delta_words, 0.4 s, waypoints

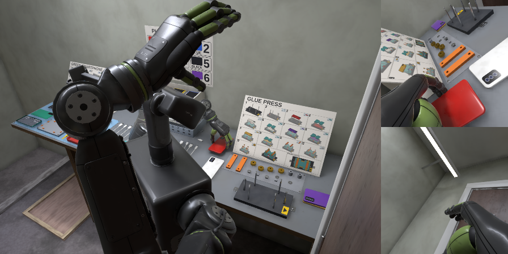R 26 149 442, 72 39 57, 32 -92 22, 96, tips 15 -12 123, 21 106 124, 4 106 125, -13 107 122, -28 104 102. L 119 892 1165, 1 100 -1, -85 2 53, 70, tips 15 -3 124, 23 -87 126, 6 -87 125, -10 -41 57, -22 -42 51. Base. Camera 920, -2 55 83, 100 4 0

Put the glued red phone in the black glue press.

R right 0 tipleft 1 L right 1 up 24 near 2 close 14t501474499i499511500m500511498r500500500l501501500 B500500500
